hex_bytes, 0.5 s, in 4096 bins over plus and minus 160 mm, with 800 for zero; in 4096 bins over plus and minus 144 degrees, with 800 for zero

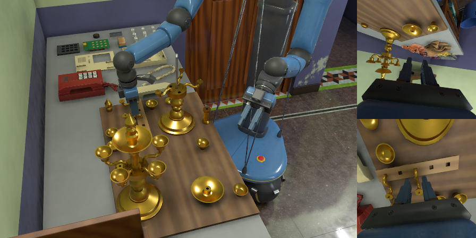R -171 873 1046, 9 100 2, 27 0 -96, 30. L 220 744 811, -48 50 -72, 83 0 -56, 26. Base. Camera 955, 0 66 75, 100 0 0

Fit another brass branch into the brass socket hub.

8017FD843800800800AE28327FD81C800800800B91800800800
